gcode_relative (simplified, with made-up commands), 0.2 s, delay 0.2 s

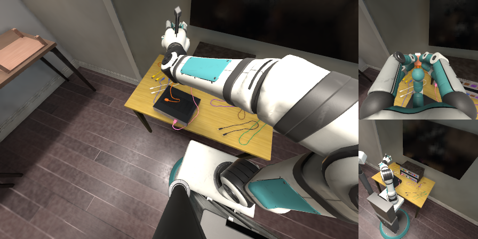R 501 428 1334, 92 38 -13, 9 -52 -85, 19, tips 0 -17 146, 15 -5 147, 10 10 144, 12 -17 93, -15 -7 145. Base. Camera -3 211 1637, 39 16 -91, 37 -93 0

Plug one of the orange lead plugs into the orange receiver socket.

G91 G1 X-15.5 Y-22.6 Z-34.8 A-1.4 B2.9 C-1.1 S3.7
